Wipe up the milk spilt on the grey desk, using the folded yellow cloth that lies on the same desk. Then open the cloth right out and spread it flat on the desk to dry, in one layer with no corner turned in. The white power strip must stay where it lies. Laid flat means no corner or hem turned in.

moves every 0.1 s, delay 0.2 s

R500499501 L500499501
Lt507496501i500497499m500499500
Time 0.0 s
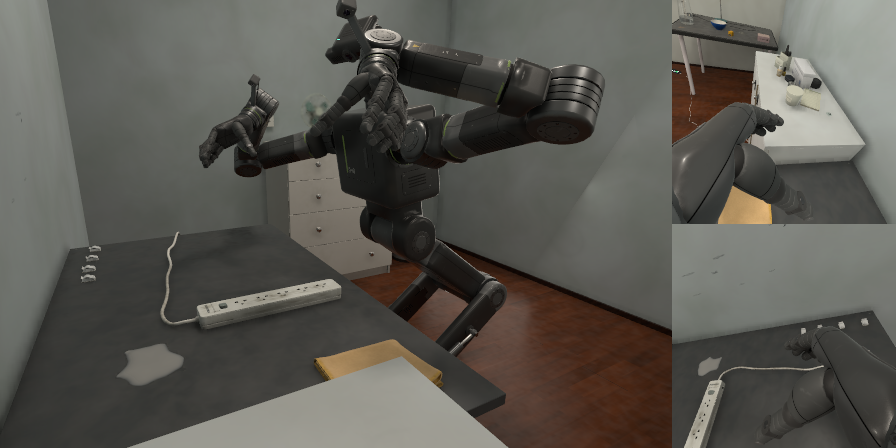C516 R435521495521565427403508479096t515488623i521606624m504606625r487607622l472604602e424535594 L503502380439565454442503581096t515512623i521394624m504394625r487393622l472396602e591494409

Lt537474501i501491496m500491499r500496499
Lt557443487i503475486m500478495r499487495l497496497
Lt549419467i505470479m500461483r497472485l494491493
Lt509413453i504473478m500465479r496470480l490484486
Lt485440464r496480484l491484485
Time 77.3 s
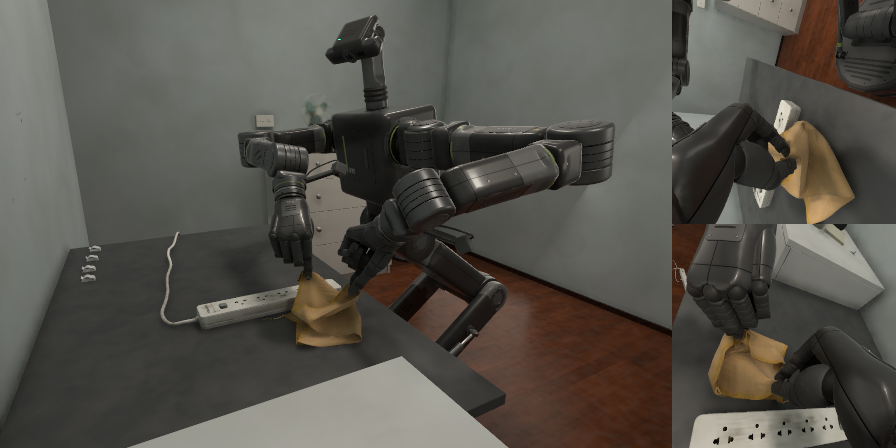C516 R488561419512599500503500400000t515540625i516553626m506545563r490543556l478542551e448514516 L510564404452588497511502401000t515461624i517447625m507455562r489457556l478458551e601511412

R498451512502505503500e502456504 L505455482500498497500
R497452512502505503500e505453505 L503454484500498497500
R496452512503505503500e507456507 L500452488501498496500
R495452512503505502500e509455508 L496451492501498496500
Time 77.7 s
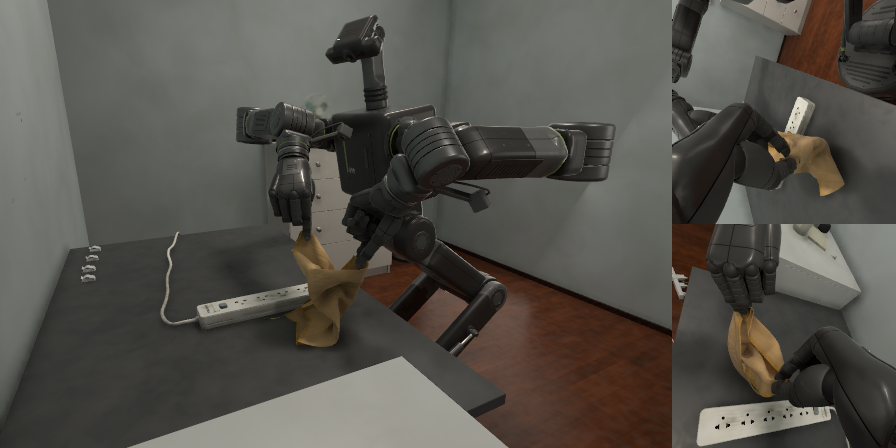C516 R488545423509600502496502400000t515540625i516553626m506545563r490543556l478542551e448498518 L512549397456590496513502401000t515461624i517447625m507455562r489457556l478458551e598511410

R494452513502505502500e510458510 L493451495500498496500
R492453515502505503500e509462512 L492452499500498496500
R491458520502505503500e508463515 L489453505500498496500
R489461526502505503500e504466519 L487454512501498496500
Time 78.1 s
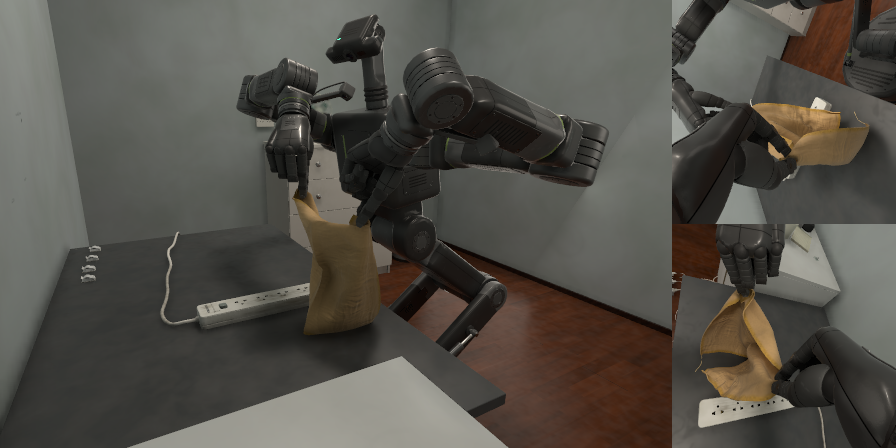C516 R485524429505600505488505401000t515540625i516553626m506545563r490543556l478542551e450481523 L510528394462592496516502401000t515461624i517447625m507455562r489457556l478458551e590512405

R488472535503506503500 L484463523501498496500
R486481541503506503500 L483472533500498496500
R485489545502506503500 L482482541500498496500
R485495547502505503500 L482491545500498496500
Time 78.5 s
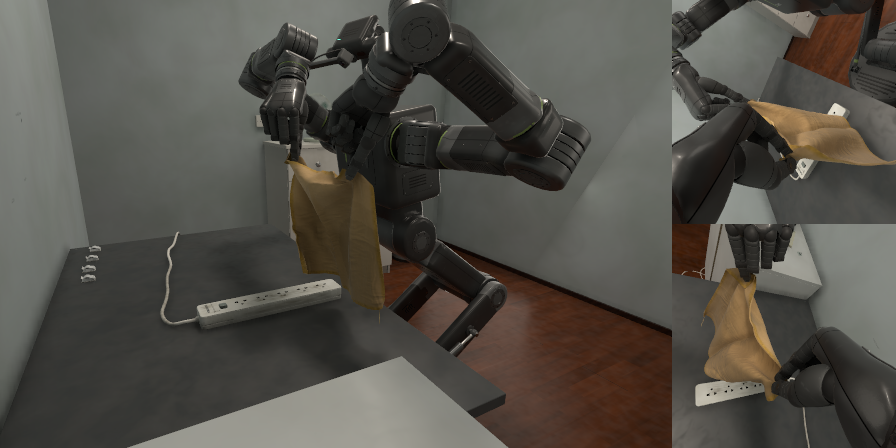C516 R480513441501600508480508402000t515540625i516553626m506545563r490543556l478542551e449469533 L504514401467594496519502402000t515461624i517447625m507455562r489457556l478458551e579510401

R486498547503505502500 L483497547501498496500
R486499546503505502500 L484499546501498497500
R486499546502505502500 L484499546501498497500
R486499547502505503500 L483498547501498497500e485494496
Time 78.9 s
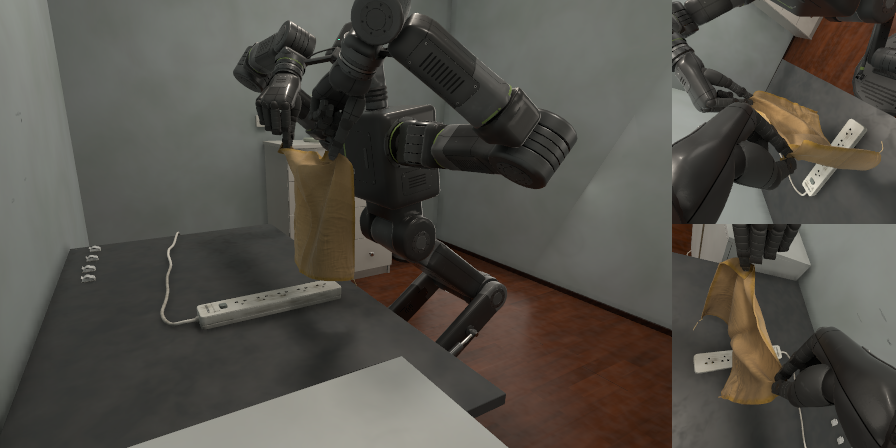C516 R474511459499599510473510404000t515540625i516553626m506545563r490543556l478542551e442466548 L498512419472596495522501402000t515461624i517447625m507455562r489457556l478458551e574509400

R486499547503505503500 L483498547501498497500
R485499547503505503500 L483498547501498497500
R486499546503504502500 L484499546501498497500
R485499546502504502500 L484499546501498497500
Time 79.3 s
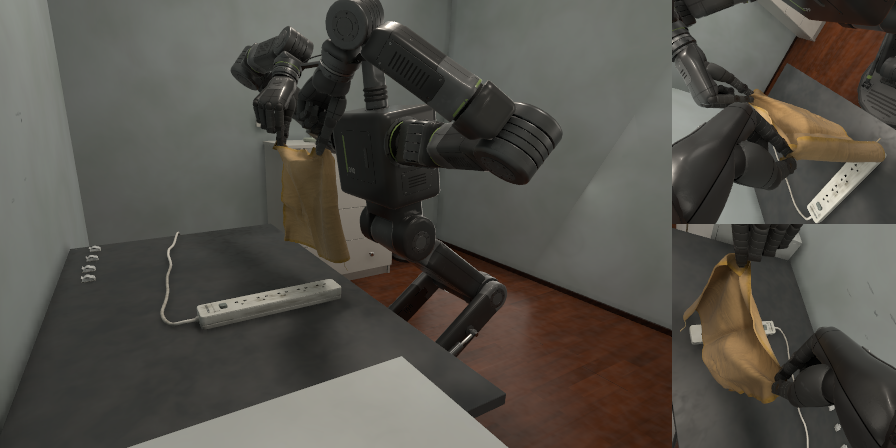C516 R470511476496599513467511406000t515540625i516553626m506545563r490543556l478542551e438464563 L492511435476597495525501403000t515461624i517447625m507455562r489457556l478458551e566506398

R486500546502505503500 L484500547501498497500
R487502545502505503500 L485501546501498497500e469488500
R490504542503505502500 L487503543501499497500
R492505538503504502500 L490505538501499498500
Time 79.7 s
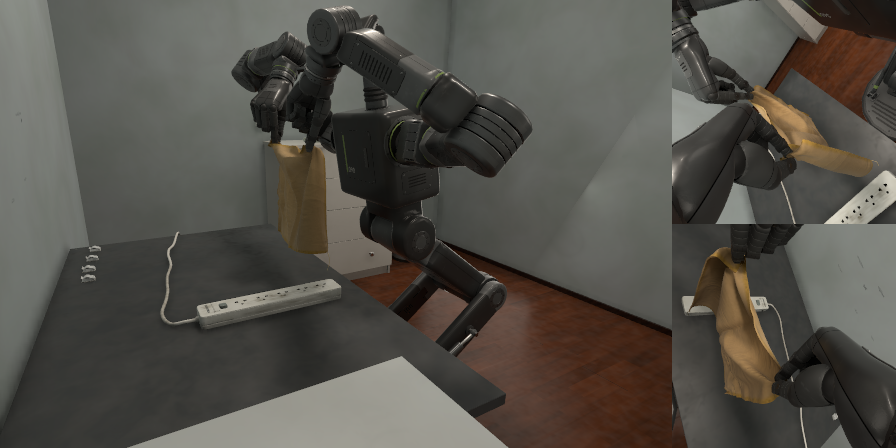C516 R463512496493598516460512409000t515540625i516553626m506545563r490543556l478542551e436465579 L485512456482598495528500404000t515461624i517447625m507455562r489457556l478458551e553503398

R493506535502504502500 L491507535501498498500
R493507534502504502500 L492508534501498498500
R494507529e501506527 L494507530500499498500
R496505522501502501500 L495505523500499499500
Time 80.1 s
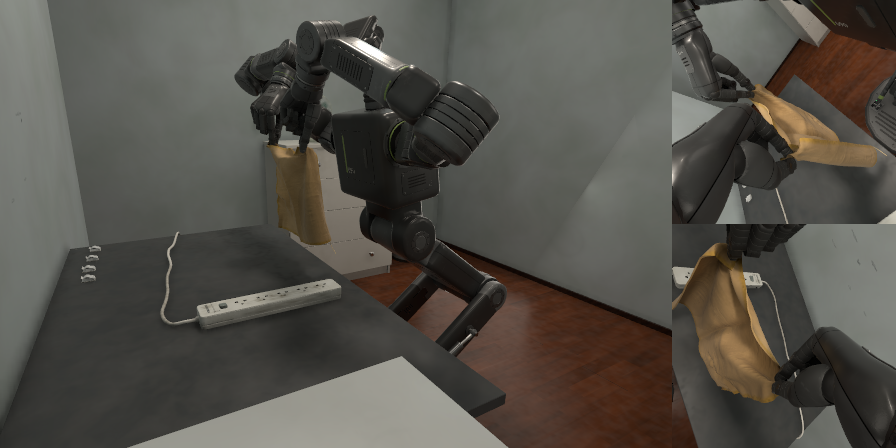C516 R460515510492598519454514412000t515540625i516553626m506545563r490543556l478542551e435468591 L482515470486599496530500405000t515461624i517447625m507455562r489457556l478458551e542499399

R499503513 L498502514
R500501506501501501500
hold
hold
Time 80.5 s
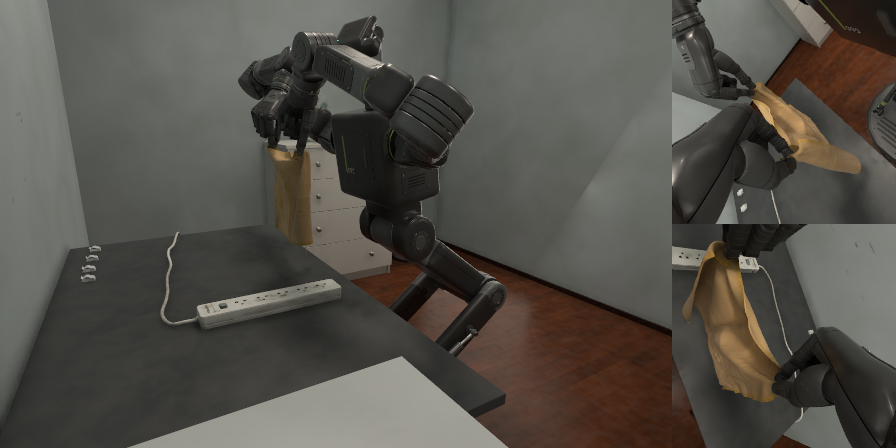C516 R459517516492598520453514413000t515540625i516553626m506545563r490543556l478542551e435469597 L480517476487599495531499405000t515461624i517447625m507455562r489457556l478458551e537498400

hold
hold
hold
hold
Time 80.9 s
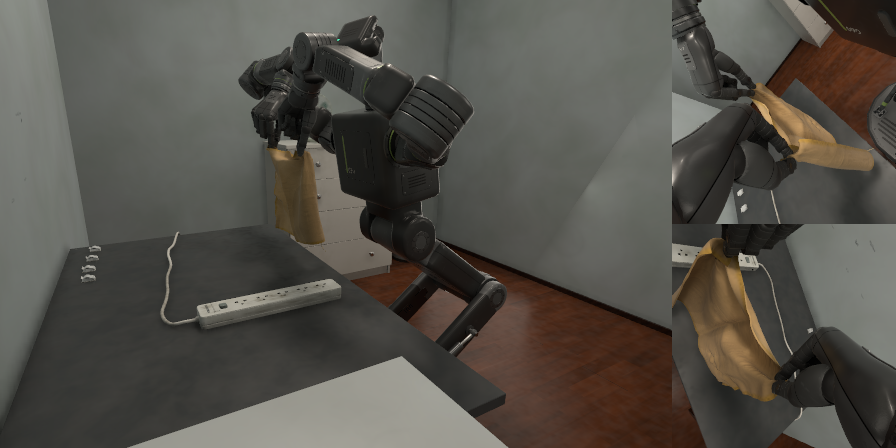C516 R459517516491597521452514413000t515540625i516553626m506545563r490543556l478542551e436469597 L481517476487599495531500405000t515461624i517447625m507455562r489457556l478458551e537498400

hold
hold
hold
hold
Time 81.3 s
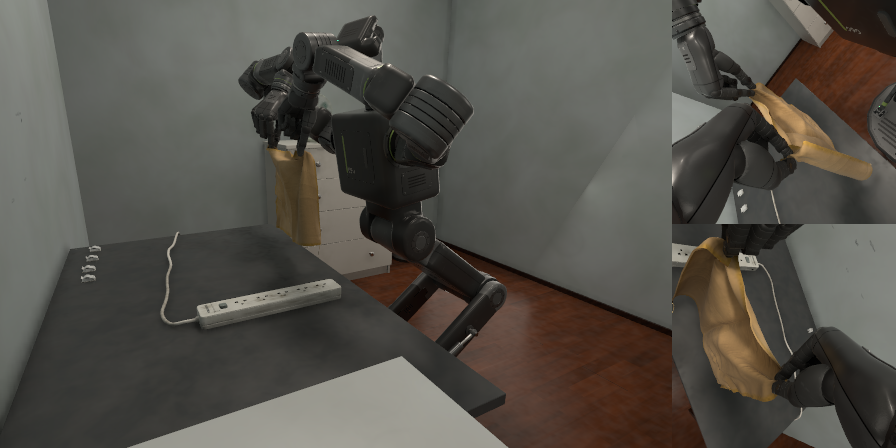C516 R459517516491597521452514413000t515540625i516553626m506545563r490543556l478542551e435469597 L481517476487599496531500405000t515461624i517447625m507455562r489457556l478458551e537498400

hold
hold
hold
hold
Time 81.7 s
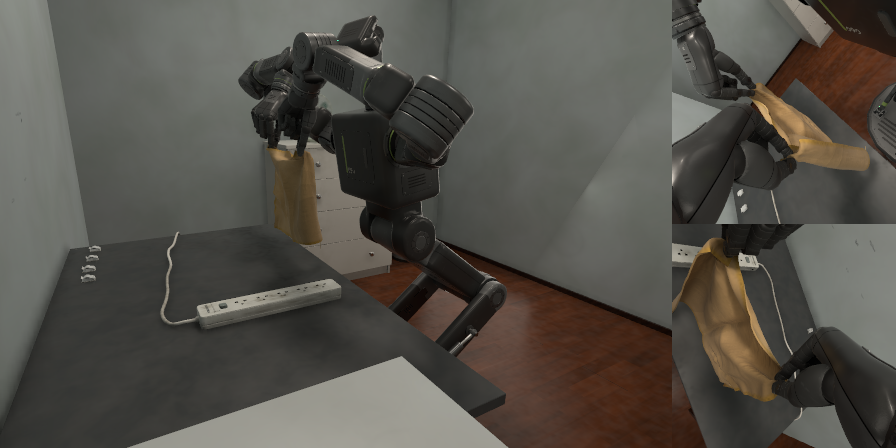C516 R459517516491597521452514413000t515540625i516553626m506545563r490543556l478542551e435469597 L481517476487599496531500405000t515461624i517447625m507455562r489457556l478458551e537498400

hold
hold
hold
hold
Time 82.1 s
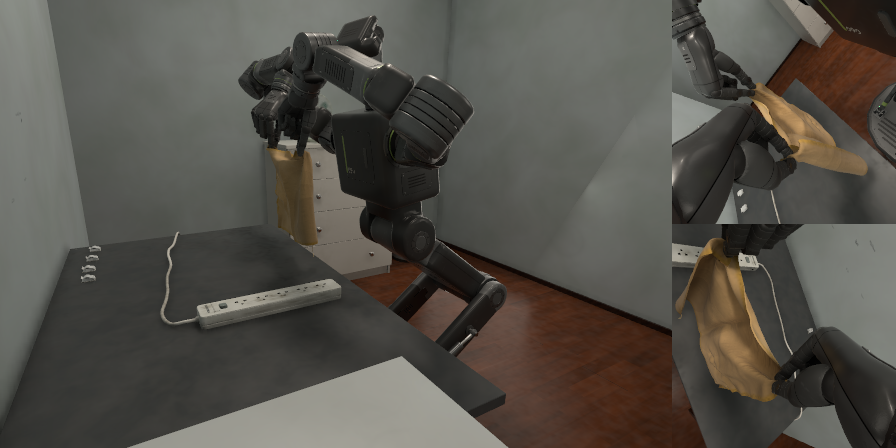C516 R459517516491597521452514413000t515540625i516553626m506545563r490543556l478542551e435469597 L481517476487599495531500405000t515461624i517447625m507455562r489457556l478458551e537498400

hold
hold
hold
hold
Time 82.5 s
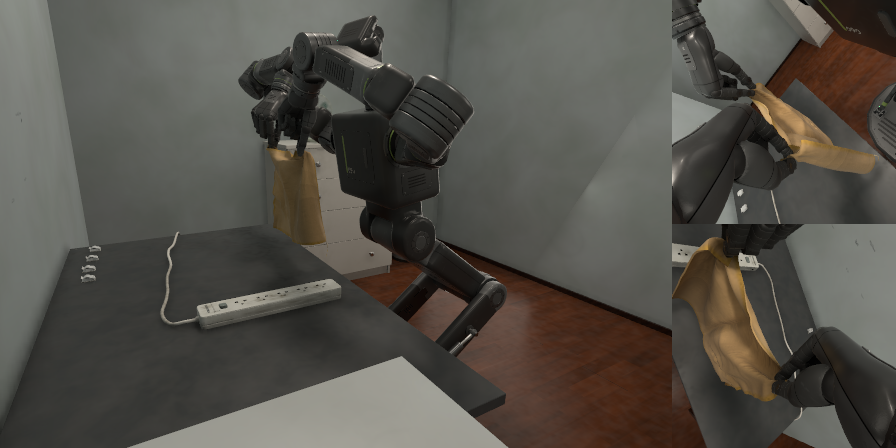C516 R459517516491597521452514413000t515540625i516553626m506545563r490543556l478542551e435469597 L481517476487599495531500405000t515461624i517447625m507455562r489457556l478458551e537498400

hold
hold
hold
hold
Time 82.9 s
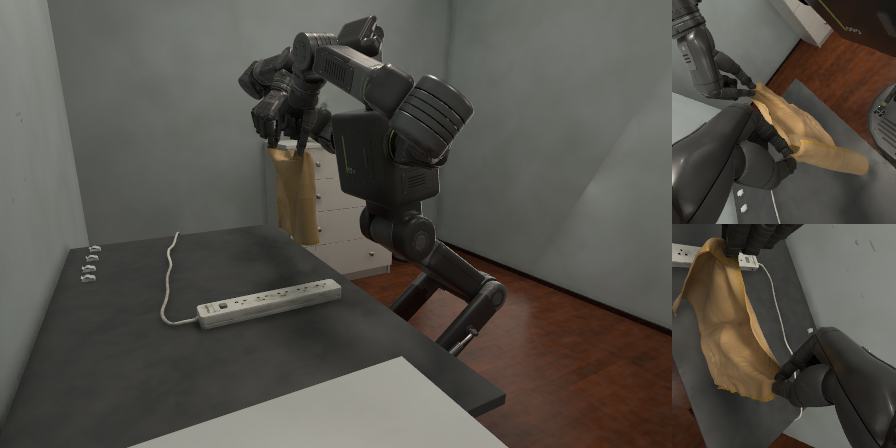C516 R459517516491597521452514413000t515540625i516553626m506545563r490543556l478542551e435469597 L481517476487599495531500405000t515461624i517447625m507455562r489457556l478458551e537498400

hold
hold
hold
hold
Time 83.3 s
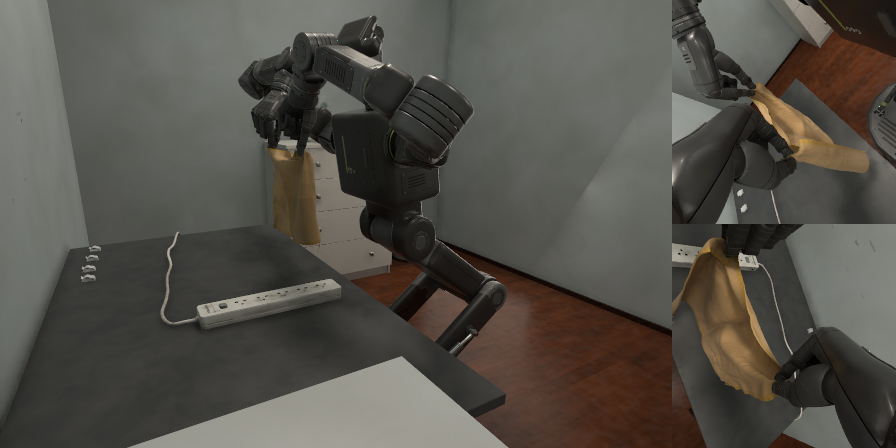C516 R459517516491597521452514413000t515540625i516553626m506545563r490543556l478542551e435469597 L481517476487599495531500405000t515461624i517447625m507455562r489457556l478458551e537498400

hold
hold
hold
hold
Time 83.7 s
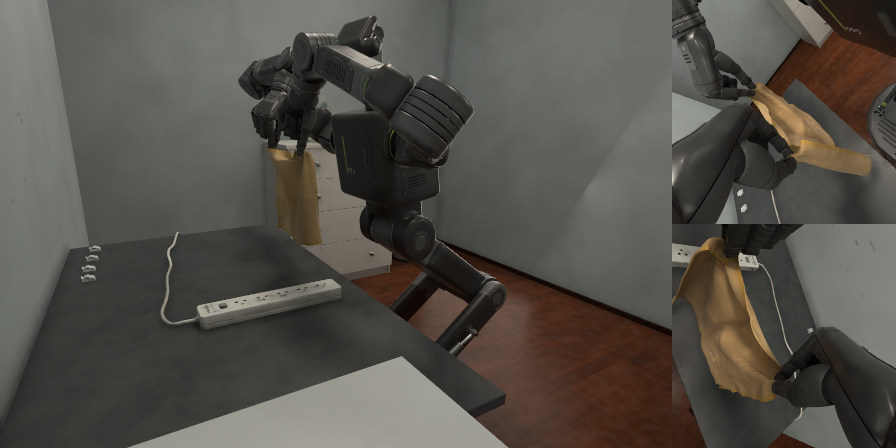C516 R459517516491597521452514413000t515540625i516553626m506545563r490543556l478542551e435469597 L481517476487599495531500405000t515461624i517447625m507455562r489457556l478458551e537498400

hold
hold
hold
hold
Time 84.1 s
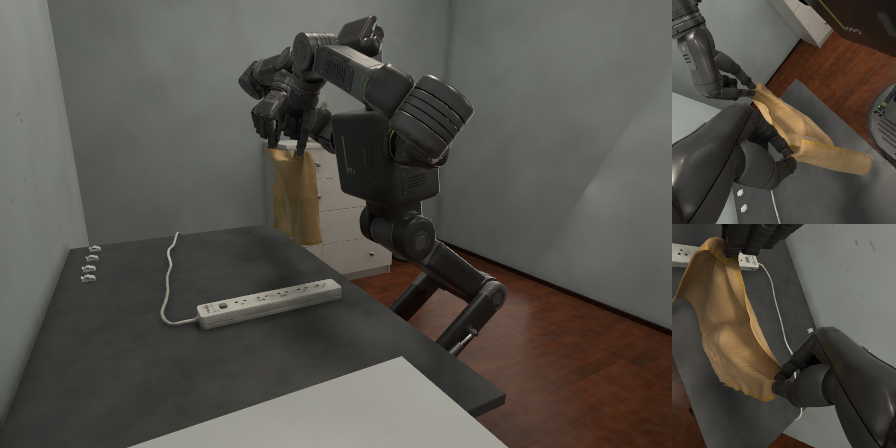C516 R459517516491597521452514413000t515540625i516553626m506545563r490543556l478542551e435469597 L481517476487599495531500405000t515461624i517447625m507455562r489457556l478458551e537498400

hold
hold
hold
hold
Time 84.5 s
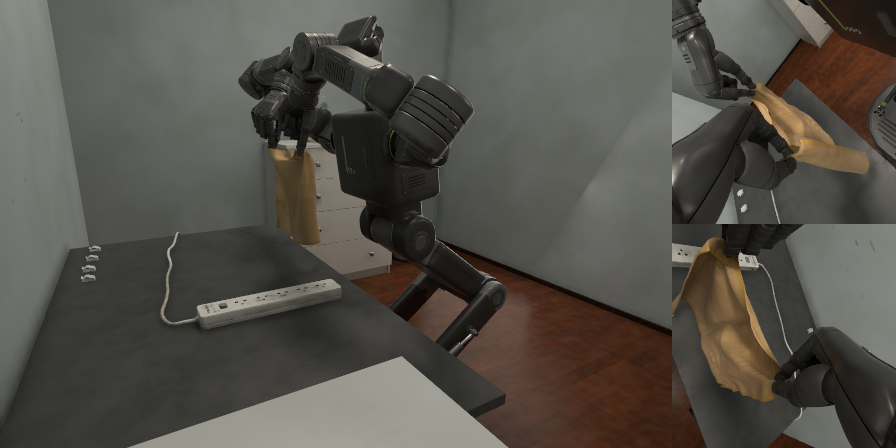C516 R459517516491597521452514413000t515540625i516553626m506545563r490543556l478542551e435469597 L481517476487599495531500405000t515461624i517447625m507455562r489457556l478458551e537498400

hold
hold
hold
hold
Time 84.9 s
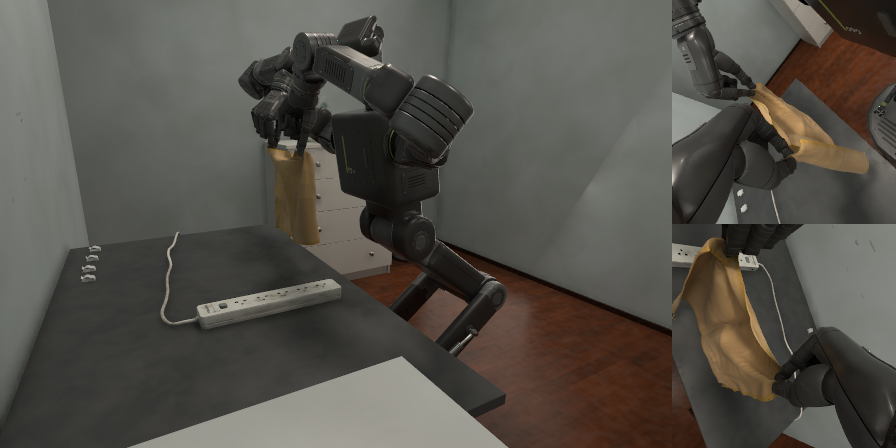C516 R459517516491597521452514413000t515540625i516553626m506545563r490543556l478542551e435469597 L481517476487599495531500405000t515461624i517447625m507455562r489457556l478458551e537498400

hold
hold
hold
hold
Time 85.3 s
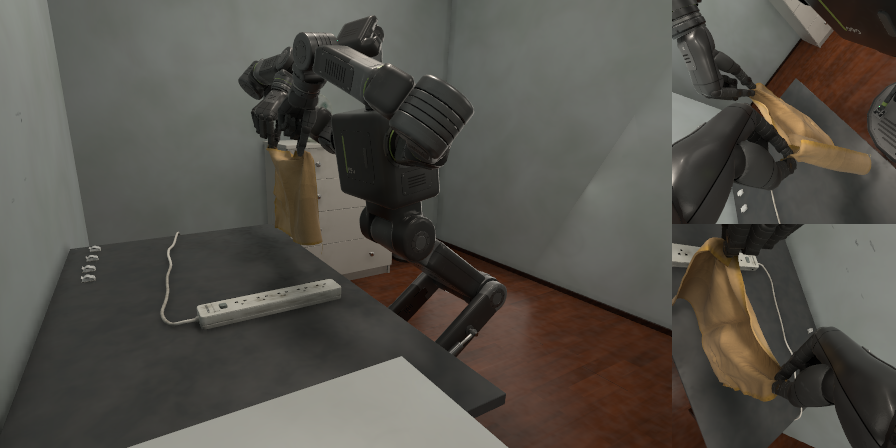C516 R459517516491597521452514413000t515540625i516553626m506545563r490543556l478542551e435469597 L481517476487599495531500405000t515461624i517447625m507455562r489457556l478458551e537498400

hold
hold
R501499501500499500500 L501499501500504500500
L502500500501508501500
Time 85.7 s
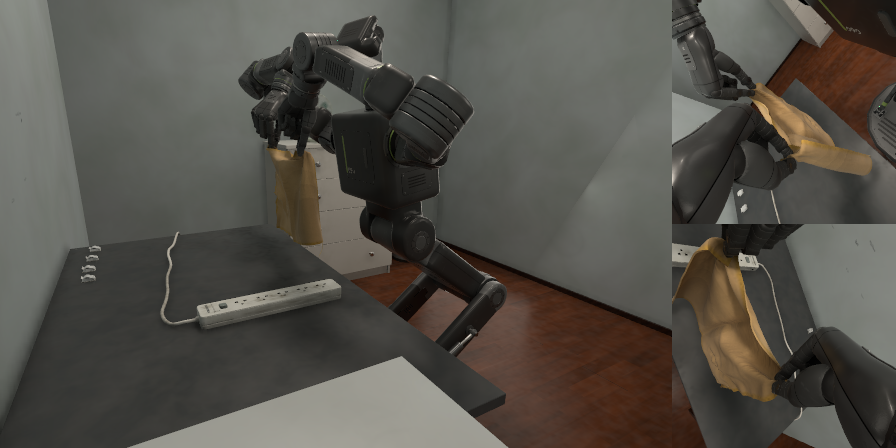C516 R459517516491597521452514413000t515540625i516553626m506545563r490543556l478542551e435469597 L481517476487599495531500405000t515461624i517447625m507455562r489457556l478458551e537498400

R501499501500498500500 L502500500501513503500
R501499501500497500500 L502500499501516504500
R502500501500496501500 L502499499501517504500
R501500501500496501500 L502500499502517504500
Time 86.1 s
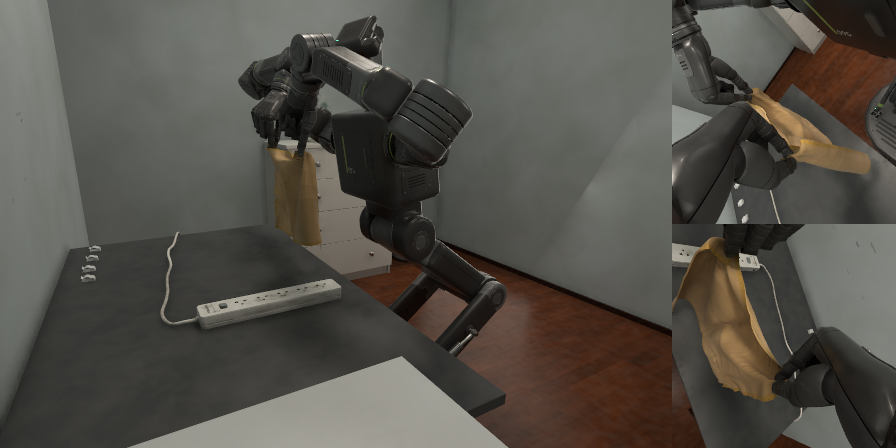C516 R459517516491597521454514412000t515540625i516553626m506545563r490543556l478542551e435470597 L481517476484599499518502402000t515461624i517447625m507455562r489457556l478458551e536501400

R501500501500496501500 L502500499502518504500
R501499501500497500500 L502500499501518504500
R501499501500497500500 L502499500501518504500
R501499501500497500500 L502500500501518504500
